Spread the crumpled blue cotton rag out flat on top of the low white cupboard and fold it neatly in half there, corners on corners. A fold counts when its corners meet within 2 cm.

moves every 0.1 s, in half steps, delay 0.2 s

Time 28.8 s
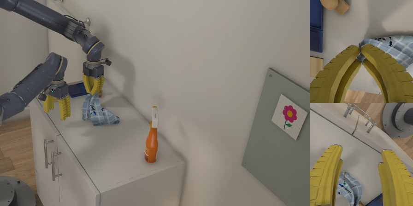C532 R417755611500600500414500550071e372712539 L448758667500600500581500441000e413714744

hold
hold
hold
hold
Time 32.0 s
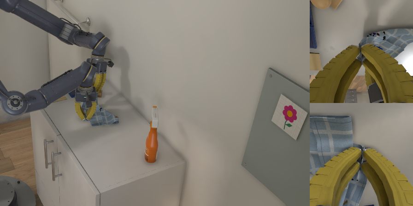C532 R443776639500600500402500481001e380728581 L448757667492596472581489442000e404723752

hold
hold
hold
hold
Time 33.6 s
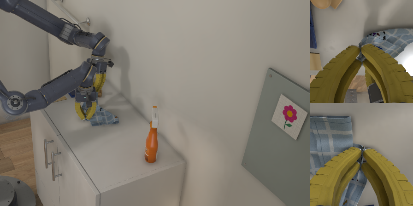C532 R443776639500600500402500481001e381728581 L448757667492596472581489442000e404723752

hold
hold
hold
hold
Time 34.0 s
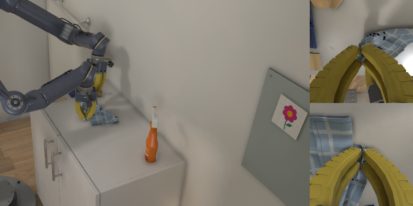C532 R443776639500600500402500481001e381728581 L448757667492596472581489442000e404723752

hold
hold
hold
hold
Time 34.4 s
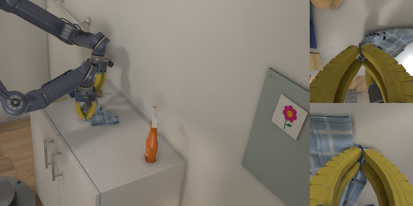C532 R443776639500600500402500481001e381728581 L448757667492596472581489442000e404723752

hold
hold
hold
hold
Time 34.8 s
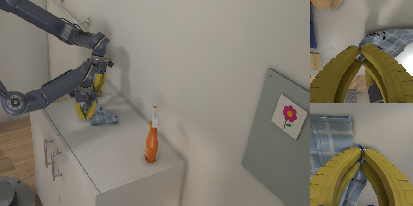C532 R443776639500600500402500481001e381728581 L448757667492596472581489442000e404723752

hold
hold
hold
R495486493500510500500 L503486493501502498500
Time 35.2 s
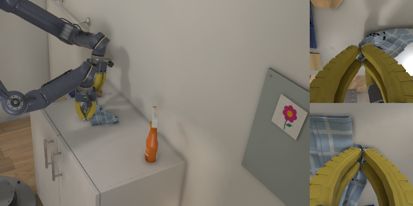C532 R443776639500600500402500481001e381728581 L448757667492596472581489442000e404723752

R490466489499520497500 L507472486502504496500
R486446482497528496500e507482470 L510458478503508493500
R484434483497532496500 L511454477503510493500
R483430481497534496500 L514450476503510493500
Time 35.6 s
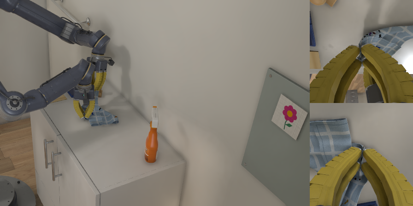C532 R441770637502600499400502493000e381726577 L450752665494596473579488440000e408719750

R482430478496536498500 L512450475503510493500
R481432480496536498500 L512450475503510493500e528468474
R483432481496534498500 L512454475503510493500e525470470
R483434481496534498500 L512456475503510493500e525470472
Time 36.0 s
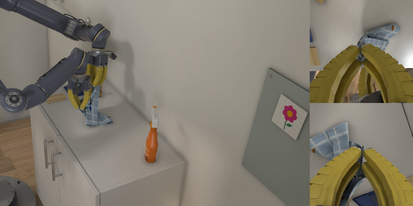C532 R438755633504600496402505519000e386715567 L452742659498597476573485434000e414712745

R483438481496536498500 L514458476503510493500e525468472
R481440480497536496500 L514462476505510494500e523470471
R482442478497534496500 L513464473505510494500
R481446480500534496500 L512468475503510493500
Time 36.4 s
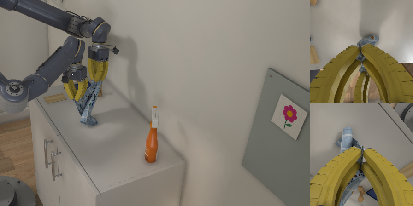C532 R434742629506599492410509543000e390701559 L455733654501598479567484428000e419705739

R483450481500536496500e507438470 L512470475503510493500
R483452481498536495500e508440475 L512472475505510494500
R483454481498534495500 L514472476505510494500
R483454481498534495500 L514474476504508491500
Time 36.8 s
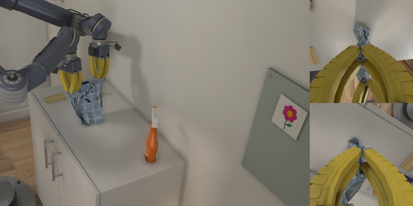C532 R430731624508599489425513564000e392687552 L458726648504598482561483422000e423700732

R483456481500532496500 L511476477504508491500
R485462484499528497500 L510478478503508493500
R488470488499524497500 L508482484502508496500
R495482493 L506490492501504498500
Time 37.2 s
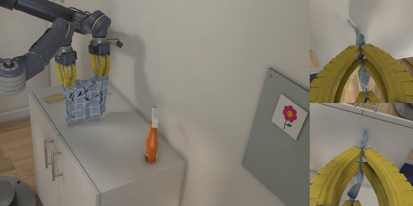C532 R426722620510599487442516580000e392674547 L460721643509598485555483418000e425695726

R497494496500504500500 L502496496
hold
hold
hold
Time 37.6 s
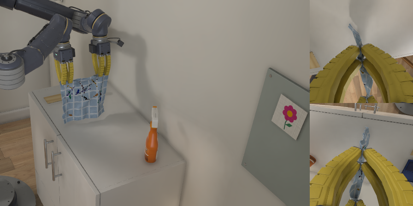C532 R425720619509599486447517583000e392670546 L461719642509598485553482417000e426694725

hold
hold
hold
hold
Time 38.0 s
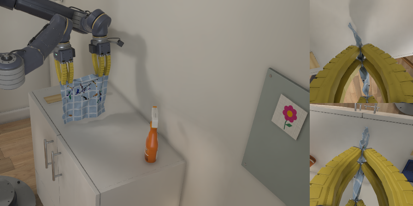C532 R425720619509599486447517583000e392670546 L461719642509598485553482417000e426694725

hold
hold
hold
hold
